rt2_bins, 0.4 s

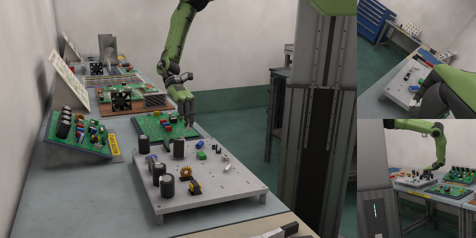R 217 -440 50, 21 19 -96, 77 57 28, 1, tips 15 36 124, 16 59 125, 7 45 62, -10 43 55. Base. Camera 1192 -176 414, -90 -28 -33, -29 96 -2

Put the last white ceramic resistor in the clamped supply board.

0 121 102 127 147 157 87 255 128 128 128 128 128 128 128 128 128 128 128 128 128 128 128
